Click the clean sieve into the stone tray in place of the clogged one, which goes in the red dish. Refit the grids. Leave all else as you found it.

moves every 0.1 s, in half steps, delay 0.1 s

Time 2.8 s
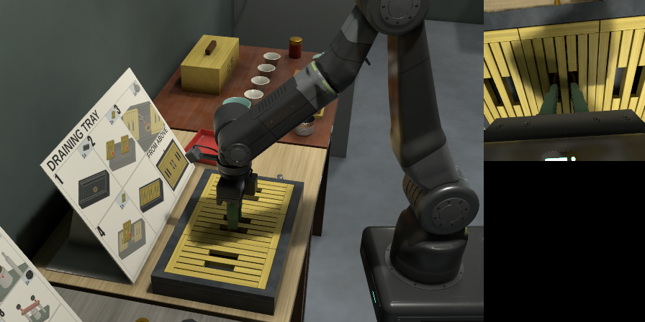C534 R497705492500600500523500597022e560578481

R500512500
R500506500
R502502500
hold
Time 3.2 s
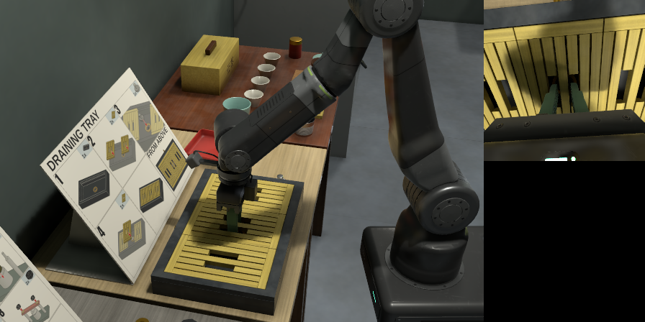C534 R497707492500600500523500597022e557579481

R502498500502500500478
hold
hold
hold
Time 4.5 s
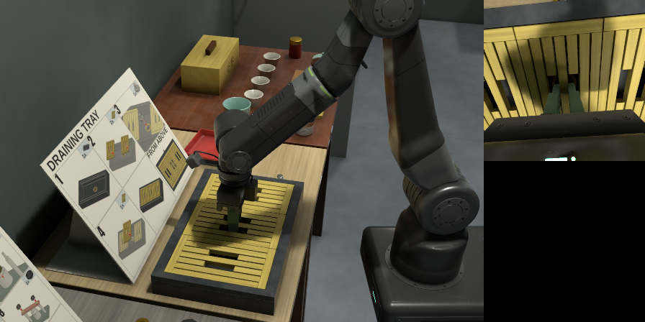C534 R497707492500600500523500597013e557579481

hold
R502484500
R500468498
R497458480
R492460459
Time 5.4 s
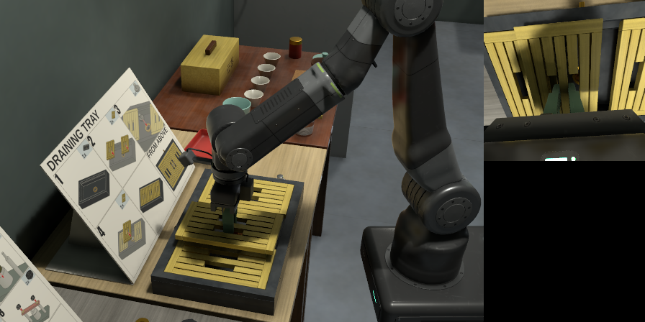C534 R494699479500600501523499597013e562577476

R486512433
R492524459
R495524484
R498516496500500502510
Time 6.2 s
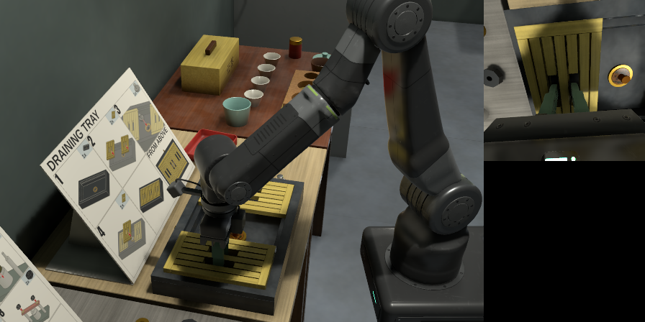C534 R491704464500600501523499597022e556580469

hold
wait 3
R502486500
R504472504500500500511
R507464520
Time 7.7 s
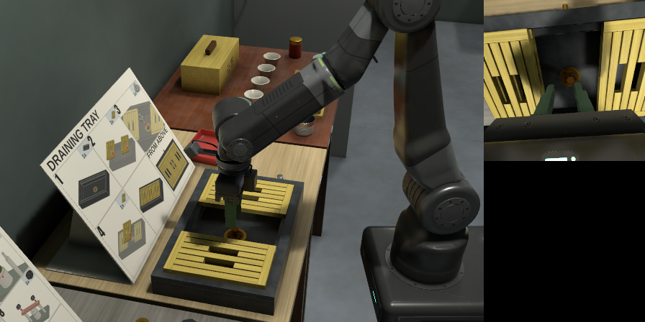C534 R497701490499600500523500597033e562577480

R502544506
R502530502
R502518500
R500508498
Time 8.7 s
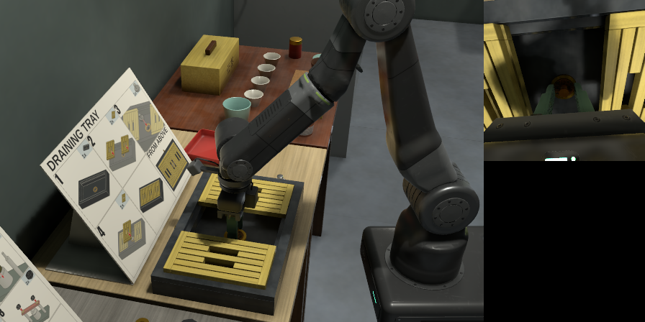C534 R497712492500600501523499597033e554580480

hold
hold
hold
hold
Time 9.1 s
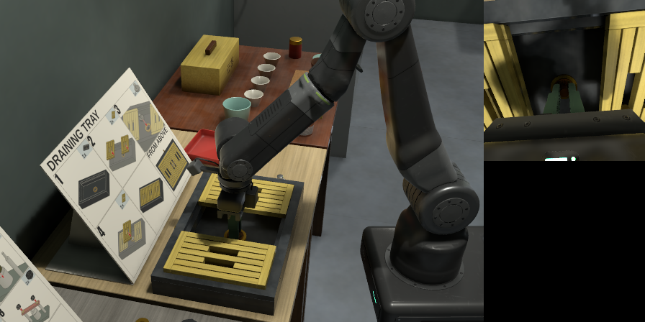C534 R497712492500600501523499597013e554580480

R502492500
R502484500
R502476502
R500468504
R499450514
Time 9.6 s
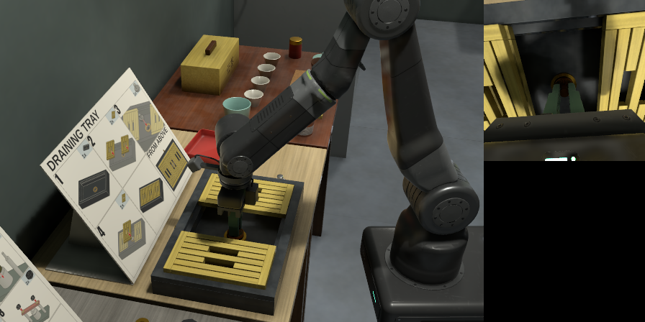C534 R497709492500600501523499597013e556579481

R496436530
R488450561
R483476591
R480494607
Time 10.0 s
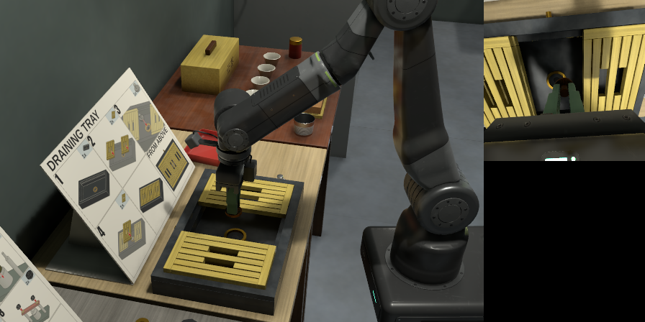C534 R496698499499600501523500597013e563577484

R482498609
R482500607
R480500607
R480500607500500500500
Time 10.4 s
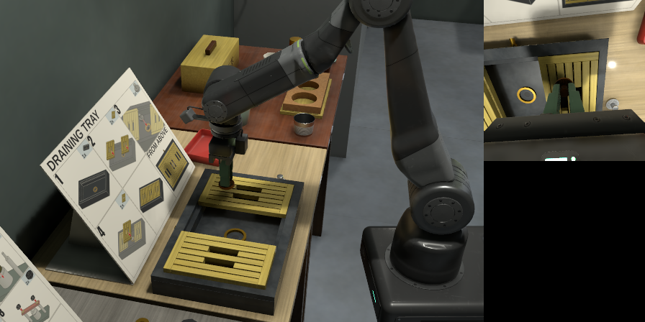C534 R492697522500600500523500597013e557579493

R482500607
R482504607
R482508607
R482512605
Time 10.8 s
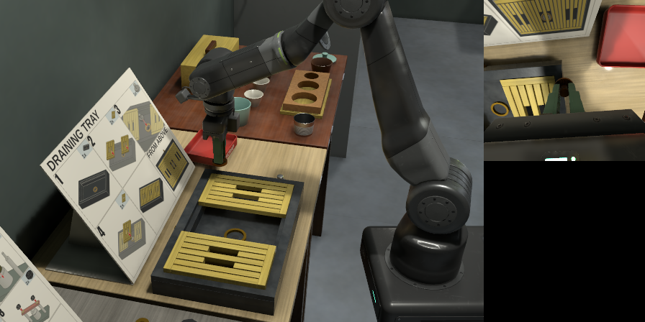C534 R487698545500600499523501597013e549584504

R482516605
R482522603
R482526597
R487524577
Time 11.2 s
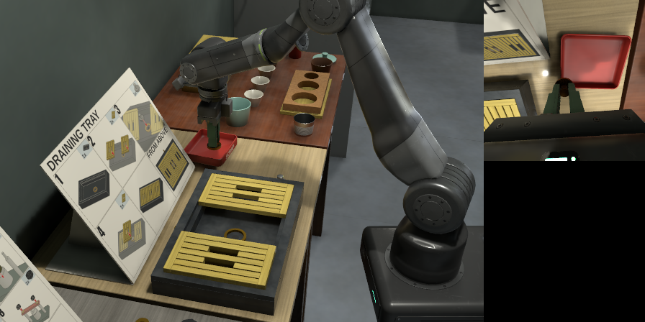C534 R483702568500600499523501597013e541593517

R491518556
R496508528
hold
hold
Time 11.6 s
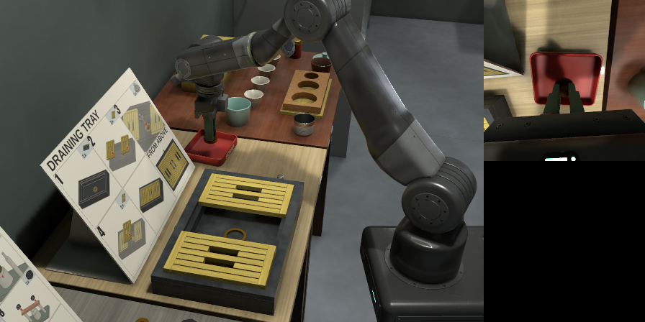C534 R481706581500600500523500597013e537600525

hold
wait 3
R500496496
hold
hold
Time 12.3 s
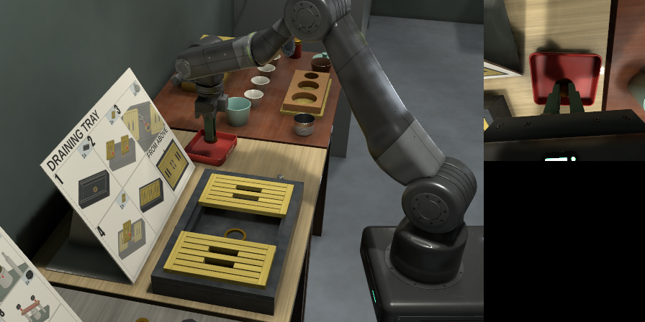C534 R481706581500600500523500597013e537600525

hold
R502508498
R502520498
R502530498
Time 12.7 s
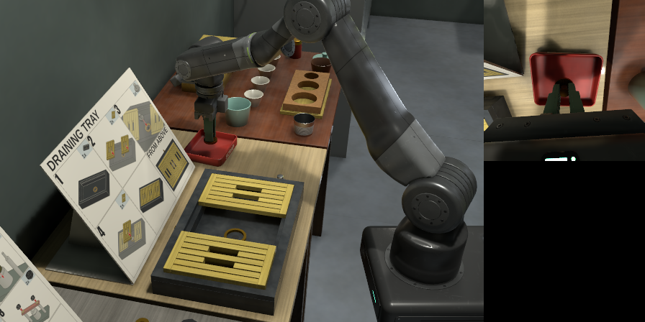C534 R481708581500600500523500597013e536600525

R502530498
R502524498
R502516498500500500520
hold
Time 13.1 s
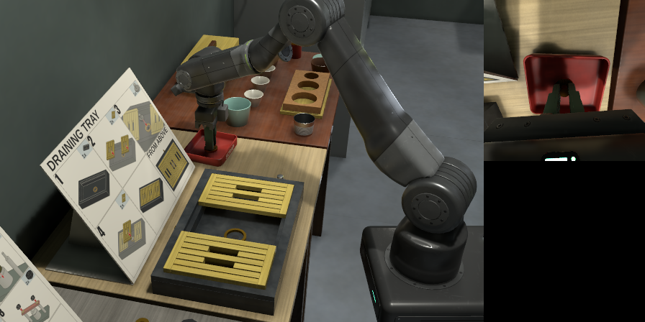C534 R481713581500600500523500597013e535602526

hold
hold
hold
hold
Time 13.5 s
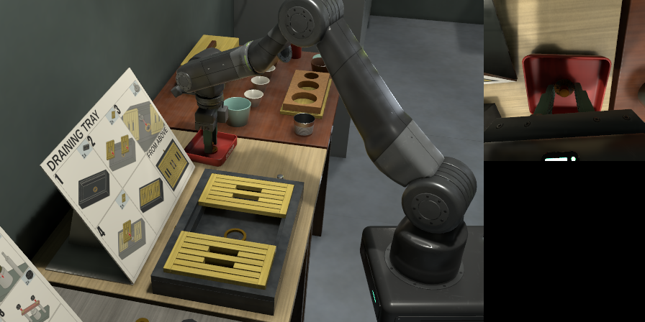C534 R481714581500600500523500597033e534603526

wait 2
R502484500
R504468496
R521456483
R540458466
R561472449
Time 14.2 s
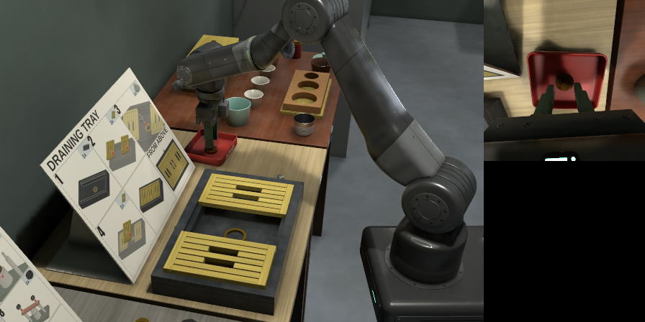C534 R482709580500600500523500597033e537599524

R574492436
R582502431
R582502431
R582502431
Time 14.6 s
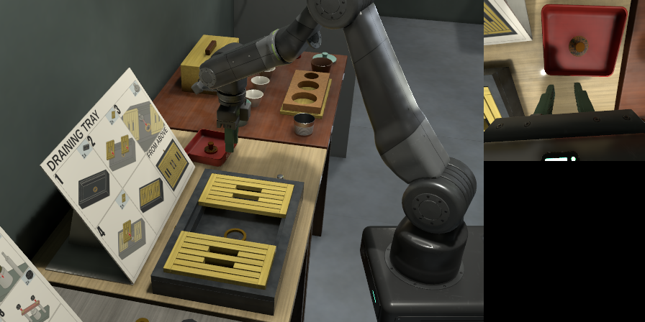C534 R497706568500600500523500597033e548589516

R582502431
R584502431
R580502435
R563500448
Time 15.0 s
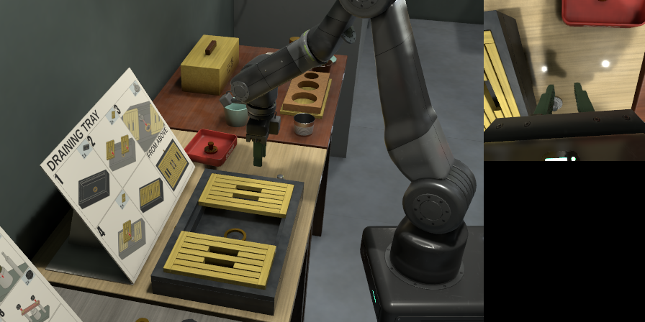C534 R514706553500600500523500597033e559581507

R544500462
R523500481
hold
hold
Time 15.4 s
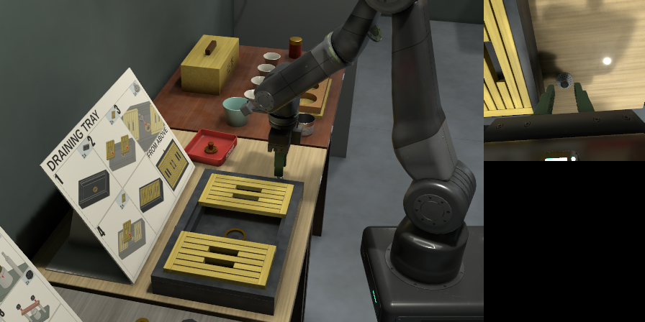C534 R524707545500600500523500597033e566577502

hold
hold
hold
R502508498
R502520498
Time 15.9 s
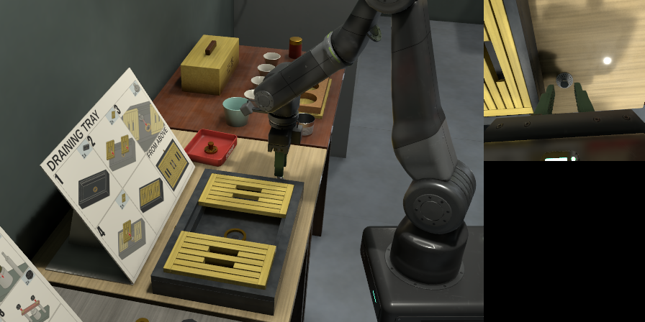C534 R524707545500600500523500597033e566577503

R500528498
R500530500
R500526500
R500518500
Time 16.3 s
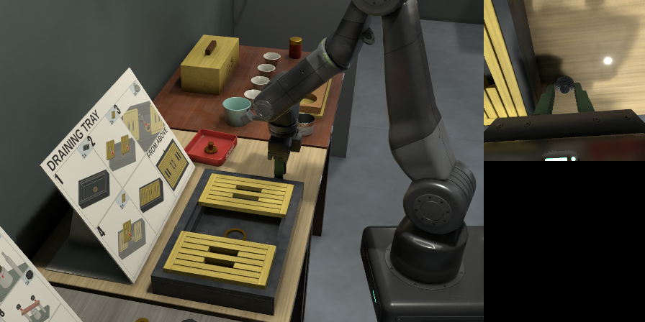C534 R524713545500600500523500597033e562579505

R500508498
R502502498
hold
R502498500500500500467
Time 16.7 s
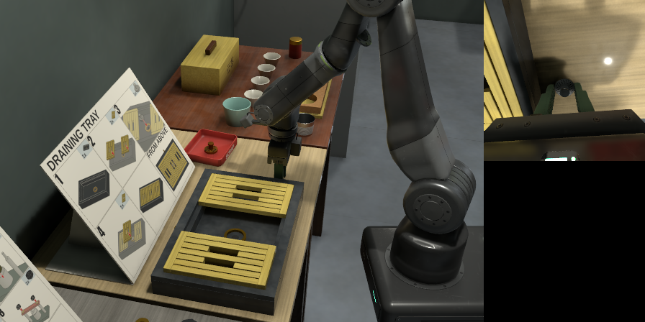C534 R524715545500600500523500597033e560580506

R500498500
hold
hold
hold
hold
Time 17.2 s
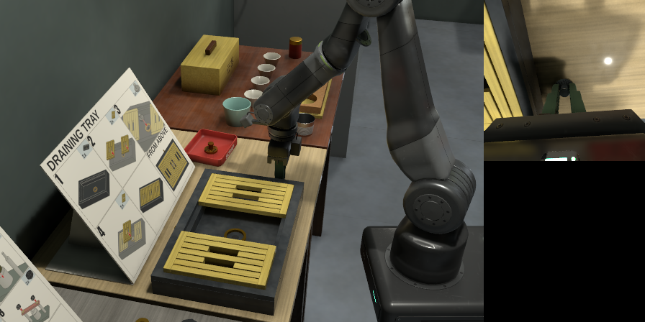C534 R524715545500600500523500597014e560580506

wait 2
R502490498
R502476498
R500456498
R498438496
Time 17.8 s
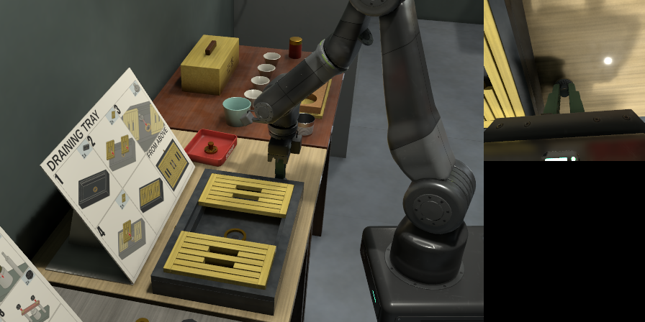C534 R524713545500600500523500597013e562579505

R491430477
R481434455
R466458432
R457486415
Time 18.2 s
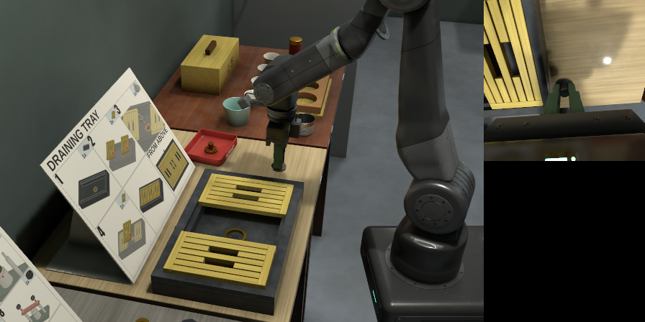C534 R522699540500600500523500597013e572575497

R453500407
R453500407
R455500407
R455500407
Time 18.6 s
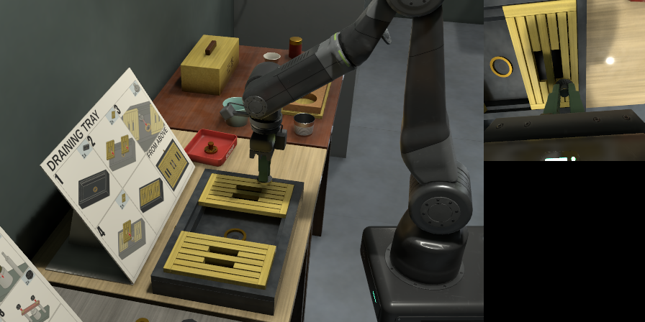C534 R512697522500600500523499597013e571574491

R453500407
R453504409
R459520415
R466538428
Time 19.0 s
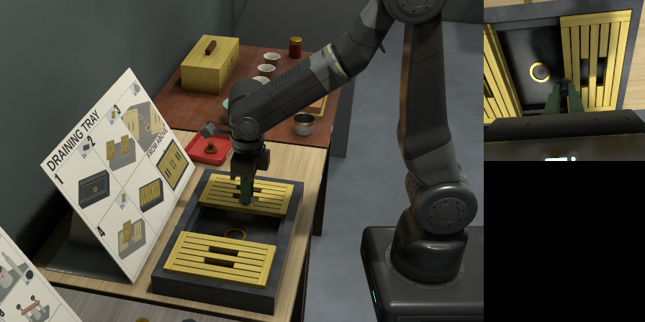C534 R502697502500600501523499597013e567575485

R478548457
R489546481
R498528496
hold
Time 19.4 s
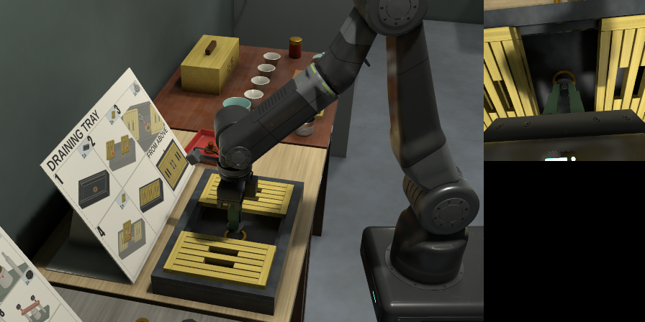C534 R497706492500600500523500597013e558579481

hold
hold
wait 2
R502500502
hold
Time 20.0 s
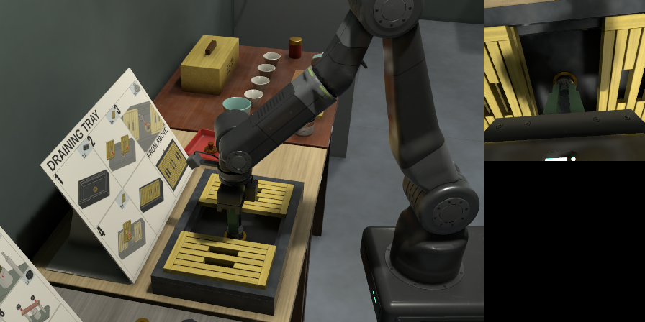C534 R497707492500600500523500597013e557579481

hold
hold
R500506500
R500514500
R502516500
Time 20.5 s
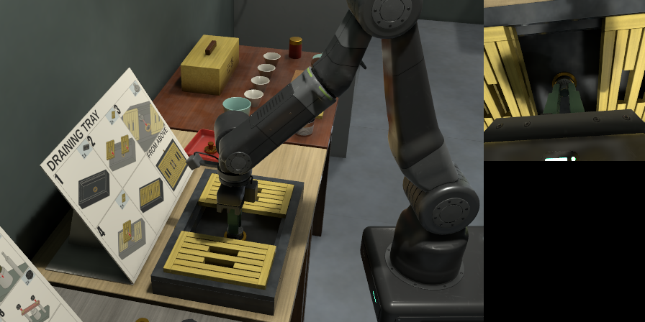C534 R497709492500600500523500597013e557579481

R502514500
R502512500
R502514500
R502516500
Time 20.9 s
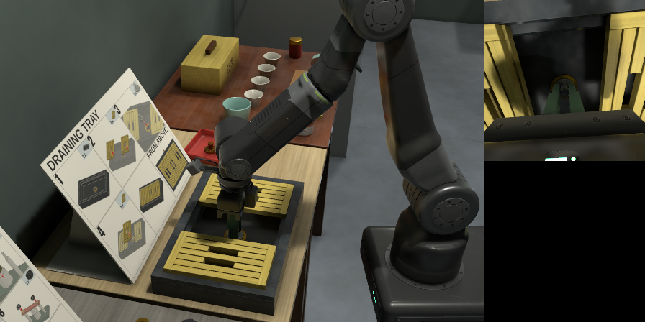C534 R497711492500600500523500597013e554580480

R502522500
hold
hold
hold
R502506500
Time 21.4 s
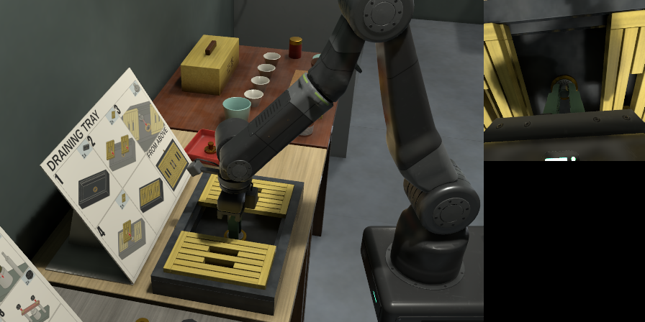C534 R497712492500600500523500597014e553581480

R502498500
R502496500
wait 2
R502496500500500500510
R502496500500500500509
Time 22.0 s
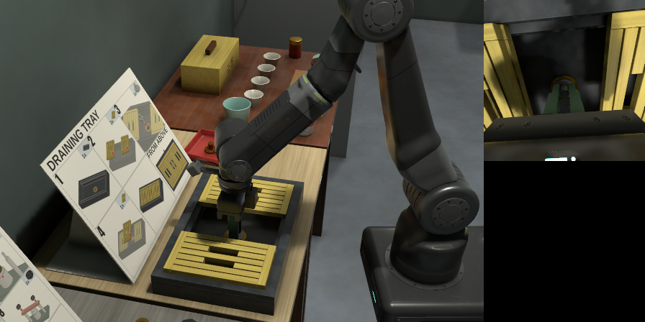C534 R497712492500600500523500597013e553581480

hold
hold
R502488500
R500470500
